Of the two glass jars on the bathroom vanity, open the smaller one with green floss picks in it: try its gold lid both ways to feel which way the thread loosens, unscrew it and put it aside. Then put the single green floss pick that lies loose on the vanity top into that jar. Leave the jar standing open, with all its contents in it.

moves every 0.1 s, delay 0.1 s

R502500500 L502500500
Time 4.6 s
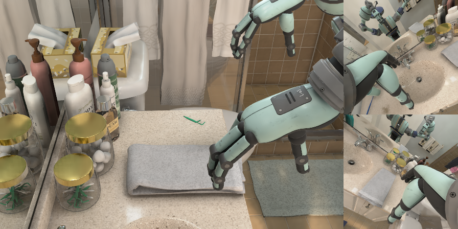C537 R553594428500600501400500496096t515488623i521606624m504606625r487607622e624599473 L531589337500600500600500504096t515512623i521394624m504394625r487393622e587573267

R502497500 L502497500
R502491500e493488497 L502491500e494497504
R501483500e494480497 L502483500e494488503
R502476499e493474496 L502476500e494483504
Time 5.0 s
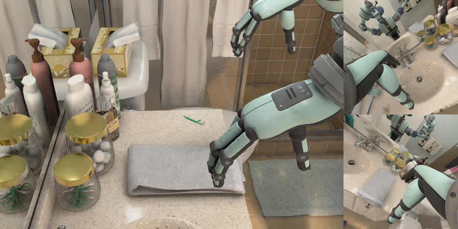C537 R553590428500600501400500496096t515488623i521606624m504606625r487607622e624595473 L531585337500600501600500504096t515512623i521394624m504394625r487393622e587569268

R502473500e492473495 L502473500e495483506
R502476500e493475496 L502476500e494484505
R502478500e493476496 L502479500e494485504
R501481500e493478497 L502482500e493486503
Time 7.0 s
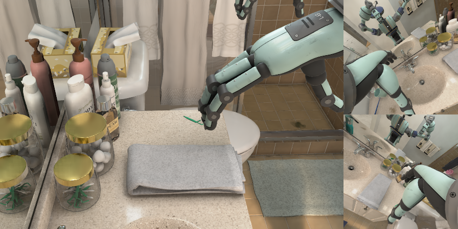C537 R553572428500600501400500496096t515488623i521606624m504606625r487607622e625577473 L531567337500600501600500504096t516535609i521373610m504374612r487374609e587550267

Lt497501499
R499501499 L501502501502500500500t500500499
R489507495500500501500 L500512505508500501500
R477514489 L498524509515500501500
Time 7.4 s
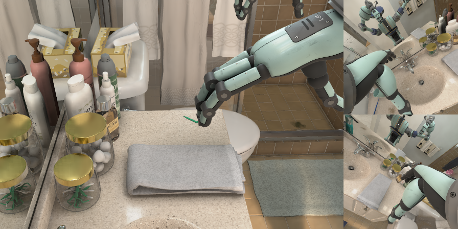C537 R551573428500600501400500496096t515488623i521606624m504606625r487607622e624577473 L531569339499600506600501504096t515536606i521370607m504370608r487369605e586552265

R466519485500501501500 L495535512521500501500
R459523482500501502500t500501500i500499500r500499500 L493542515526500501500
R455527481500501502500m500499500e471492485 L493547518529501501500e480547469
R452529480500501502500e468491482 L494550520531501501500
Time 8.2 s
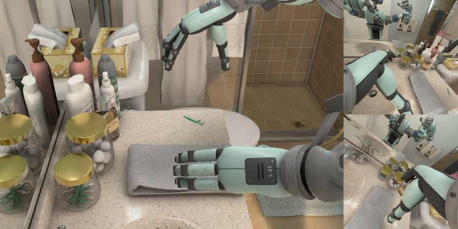C537 R513595413496600501400496498096t515489623i521604625m504605625r487605622e606573464 L524606356497566576600500504096t515536606i521370607m504370608r487369605e574586243

R458525483499501503500t500499500i499500500m500501500r500501500 L495545519527500502500
R463522484t500499500i500501500r500501500 L496541518525500501500e497581508
R463522484500501502500i500501500m500501500 L497539518524500501500e504582513
R458524483500501503500r500499500 L496537517523500501500e511583520
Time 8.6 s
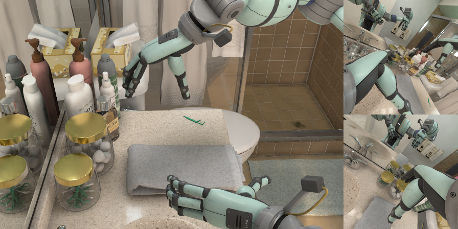C537 R494606405493600500400493499096t515489623i521604625m504605625r487606622e593573455 L521625365497531595600500503096t515536606i521370607m504370608r487369605e571619242

R454529482500501503500t500501500m500499500 L495536516521500501500e518581525
R452532484 L495530513517499501500e520566527
R454532488500501502500 L497520508512499501500
R458533493 L500510504
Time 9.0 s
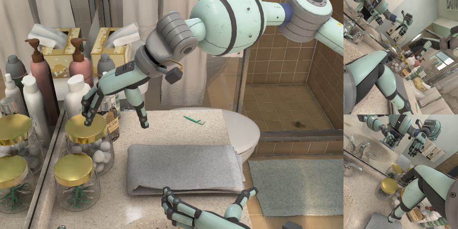C537 R472620398491600500400491500096t515490623i521605625m504604625r488605622e578577441 L519638372497503600600500503096t515536606i521370607m504370608r487369605e579652251

R464532496
R470527498
R477521499
R486516500
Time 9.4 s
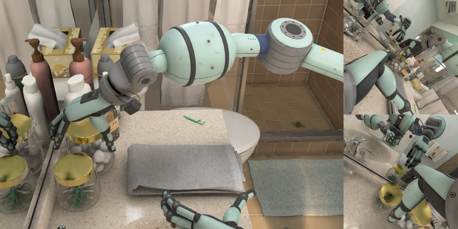C537 R455633396491600500400491501096t515490623i521605625m504604625r488605622e566588426 L519639372497500600600501503096t515536606i521370607m504370608r487369605e581658253

R493510500
R501503501
hold
hold
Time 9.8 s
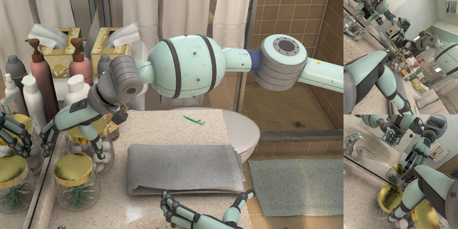C537 R450637396490600500400490501096t515490623i521605625m504604625r488605622e562594419 L519639372497500600600500503096t515536606i521370607m504370608r487369605e581658253

hold
hold
hold
L503499500
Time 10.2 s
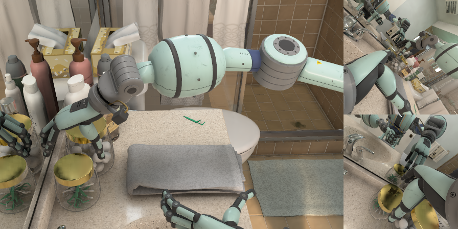C537 R450637396490600500400490501096t515490623i521605625m504604625r488605622e562594419 L519639372497500600600501503096t515536606i521370607m504370608r487369605e581658253

R507497500
hold
hold
hold
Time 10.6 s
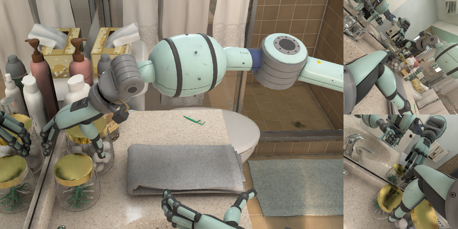C537 R450637396490600500400490501096t515490623i521605625m504604625r488605622e562593419 L520639372497500600600501503096t515536606i521370607m504370608r487369605e581658253

R504506498
R502512497501499502500
R502517496
R502518497
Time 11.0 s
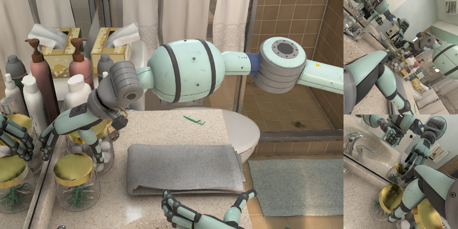C537 R449642395489599501401489500096t515490623i521605625m504604625r488605622e561596418 L519639372497500600600501503096t515536606i521370607m504370608r487369605e581658253

R504516498500500501500
R506514499
R507510500
R507506499
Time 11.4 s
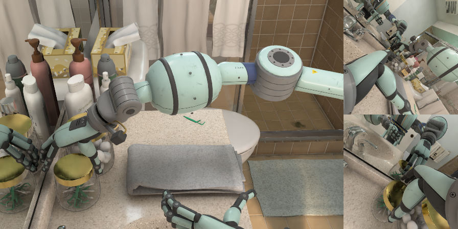C537 R448648395488599500401488500096t515490623i521605625m504604625r488605622e561599418 L519639372497500600600501503096t515536606i521370607m504370608r487369605e581658253

R507502500
hold
hold
Rt500506501i500496501m500498500r500499500
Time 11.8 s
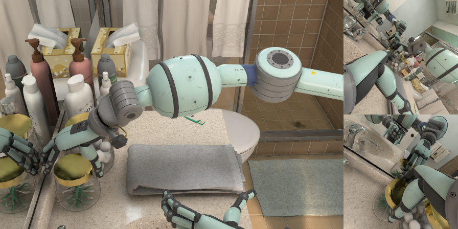C537 R448650395488599500401488500096t515490623i521605625m504604625r488605622e561601418 L519639372497500600600501503096t515536606i521370607m504370608r487369605e581658253

Rt500509501i500493501m500495500r500495500
Rm500495500
Rt500501500i500495500m500495500r500495500
Ri500501500m500495500r500495500
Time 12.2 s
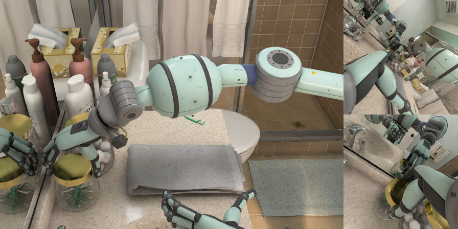C537 R448650395488599500401488500088t515496624i521598626m504600625r488600622e561601418 L519639372497500600600501503096t515536606i521370607m504370608r487369605e581658253

Rm500495500r500495500
Rm500495500r500495500
Rt500507501i500497500m500499500r500496500
Rt500524502i500487502m500495500
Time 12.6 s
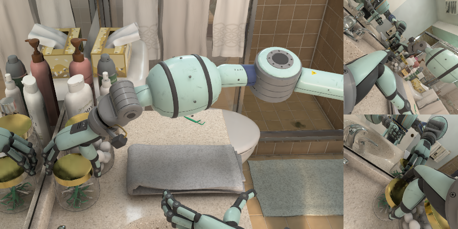C537 R448650395488599500401488500087t515495624i521599626m504596625r488593622e561601418 L519639372497500600600501503096t515536606i521370607m504370608r487369605e581658253

Rt501542499i500478502m500489500
Rt503554492i499471500m500483499
Rm500482499
Ri499471500
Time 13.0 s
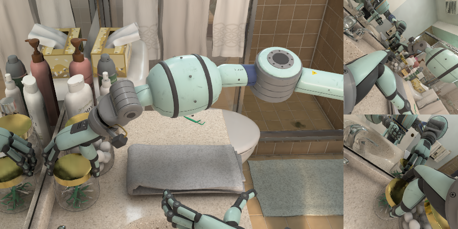C537 R448649395489599500401489500081t515499625i521595626m503596625r488592622e561600418 L520639372497500600600501503096t515536606i521370607m504370608r487369605e581658253

hold
hold
R507491499m501482499
R509483498500500502500e497497488
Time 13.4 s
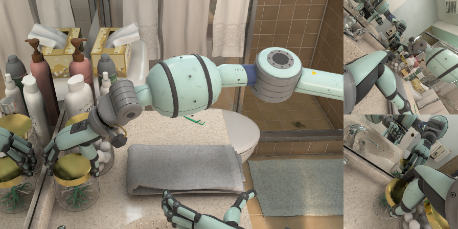C537 R448649395489599501401489500081t515500625i521595626m503596625r488592622e561600418 L519639372497500600600501503096t515536606i521370607m504370608r487369605e581658253

R513474498
R518469499499501502500
R526471501 L503498500
R534477502500500501500
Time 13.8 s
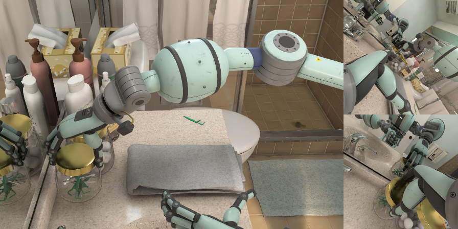C537 R453639394487599500401487501081t515500625i522595626m504596625r488592622e563593423 L519639372497500600600500503096t515536606i521370607m504370608r487369605e581658253

R538481503500502501500e512484520
R541482504500505500500e514483518
R541484504500513499500e511485510
R538489503499523499500e505486498
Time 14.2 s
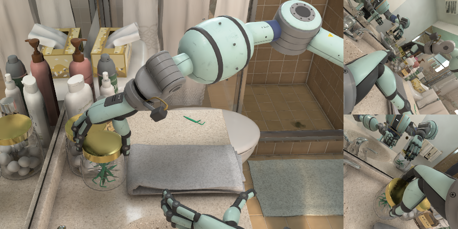C537 R471631396486599501402486511081t515500625i522595626m504596625r488592622e575580439 L519639372497500600600501503096t515536606i521370607m504370608r487369605e581658253

R535494502499529500500e499487488
R533495503500532500500e495489482
R533495503500532499500e492491479
R533496503499532499500e490493477
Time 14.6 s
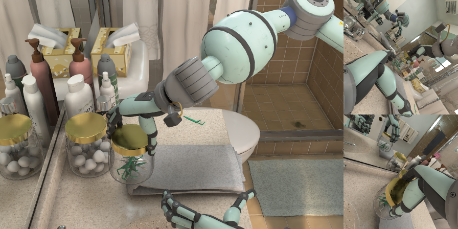C537 R484630398487599506414486549081t515500625i522595626m504596625r488592622e577575438 L519639372497500600600500503096t515536606i521370607m504370608r487369605e581658253

R533496503499532499500e489495476
R533496503500532499500e489498476
R532496503500532499500e488500476 L502499505
R532497503500532499500e489501478 L501499514
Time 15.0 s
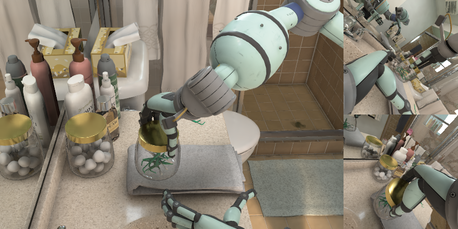C537 R499629400492599510452487587081t515500625i522595626m504596625r488592622e576569431 L519639373497500600600500503096t515536606i521370607m504370608r487369605e581658254

R532496504499531499500e489503480 L501499525
R531497504499530499500e490505483 L501499533
R528497503500527499500e490506484 L501498539
R523497502500522499500e491504485 L501498540500499499500
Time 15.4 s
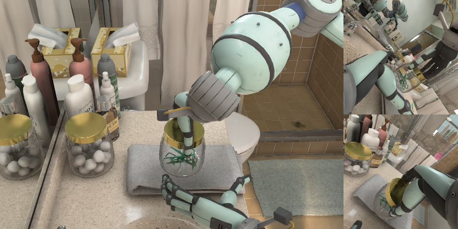C537 R511628401496599512489488599081t515500625i522595626m504596625r488592622e576568429 L519639384497500600600501503096t515536606i521370607m504370608r487369605e579659263

R518498502500517499500e494499484 L501499537
R514497501500513499500e495498485 L501499532
R510497500500508500500t504551492i498471500m501482499e493502488 L502499525
R505498500500503500500e492505490 L502499517
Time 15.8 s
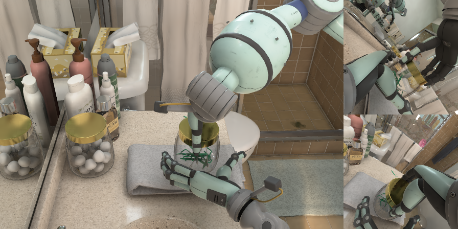C537 R517627402500599512513488598081t515500625i522595626m504596625r488592622e576566426 L519639400496500600600500504096t515536606i521370607m504370608r487369605e577660279

L502499510
hold
L502499500
hold
hold
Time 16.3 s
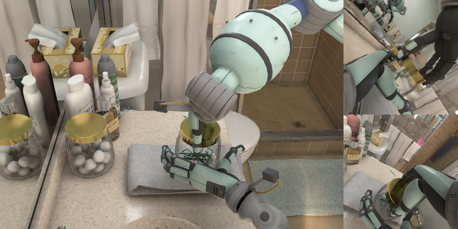C537 R518627402500599512514488598081t516500625i521595626m504596625r488592622e576565426 L519639403496500600600500504096t515536606i521370607m504370608r487369605e577660284

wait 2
R503499500
hold
R503498500
hold
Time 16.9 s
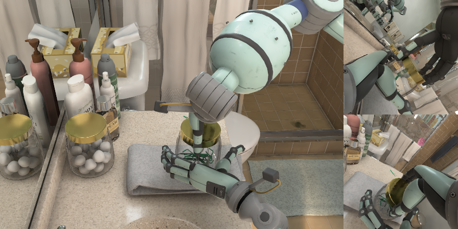C537 R518628402500599512514488598081t516500625i521595626m504596625r488592622e576565426 L519639403496500600600499504096t515536606i521370607m504370608r487369605e577660284

hold
hold
L502499502
L501499503
L501499503
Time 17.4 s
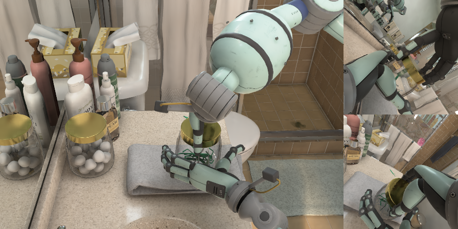C537 R518628402500599512514488598081t516500625i521595626m504596625r488592622e576565426 L519639404496500600600499504096t515536606i521370607m504370608r487369605e577660285

L502499503
L502499504
L502499504
L502499503
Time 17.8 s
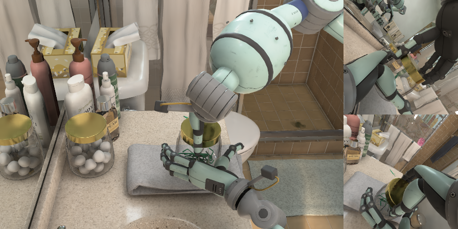C537 R518628402500599512514488598081t516500625i521595626m504596625r488592622e576565426 L518639405496500600600500504096t515536606i521370607m504370608r487369605e577660286

L502499503
L502499503
L502499503
L502499503
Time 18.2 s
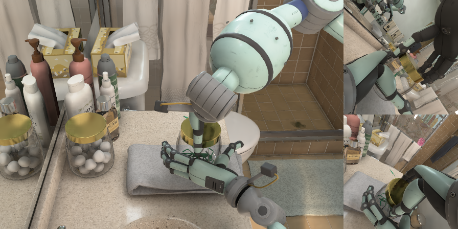C537 R518628402500599512514488598081t516500625i521595626m504596625r488592622e576565426 L519639407496500600600499504096t515536606i521370607m504370608r487369605e577660288

L502499503
L502499504
L502499504e495493503
L502499504e493491502
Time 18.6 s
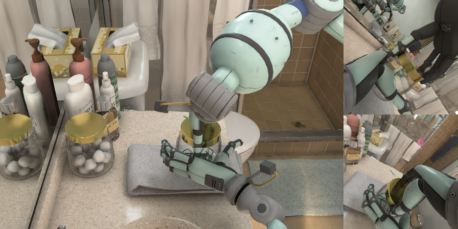C537 R518628402500599512514488598081t516500625i521595626m504596625r488592622e576565426 L518639408496500600600499504096t515536606i521370607m504370608r487369605e577659289

Rt503550492i498470500m502481499 L502499504e494491502
R502498500 L502498499e499498501
L503498497i500500501e501501501
Le499498501
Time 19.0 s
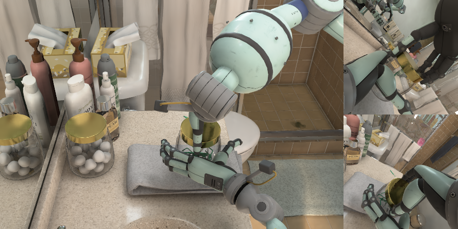C537 R518628402500599512514488598080t516501625i521595626m504596626r488592622e576565426 L518639408496500600600499504096t515536606i521370607m504370608r487369605e576659289

hold
hold
hold
Rt501548492 L502499499
L501499497t500499502i500504503m500502502r500502502
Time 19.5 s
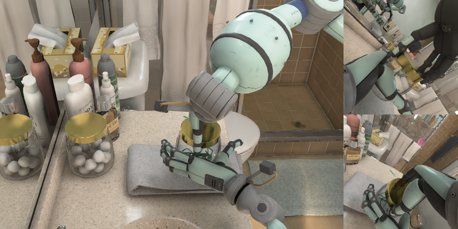C537 R518628402500599512514488598080t516501625i521595626m504596626r488592622e576565426 L518639408496500600600499504096t515536606i521370607m504370608r487369605e577659288

Lt500496505i500507505m500505504r500506505
Li500507505m500505504
Lt500496504i500505504m500505504r500506504
Lt500496503i500504504m500505504r500505504
